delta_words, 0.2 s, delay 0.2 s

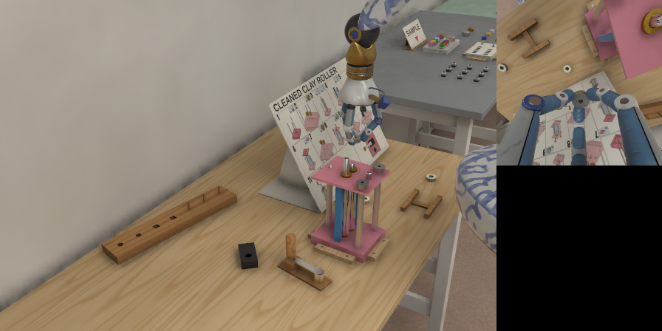R 227 585 1180, -1 100 -1, -100 -1 5, 20, tips 0 -17 146, 17 10 146, -15 9 146. Base. Camera 785, -2 48 87, 100 5 0

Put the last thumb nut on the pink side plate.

R left 57 up 42 near 73 ccw 33 close 15t500510496i486491493m513494494 B500500500
